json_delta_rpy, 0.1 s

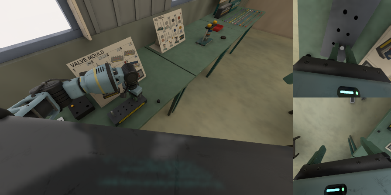R 344 -392 402, 0 0 -100, 0 100 0, 110. L 471 129 51, -1 1 -100, 50 87 0, 21. Base. Head 6 55. Camera 128 8 575, 56 6 -82, 11 -99 0

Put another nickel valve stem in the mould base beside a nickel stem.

{"left": {"position": {"x": 0.0, "y": -0.1, "z": 4.7}, "grip": 0.25}}
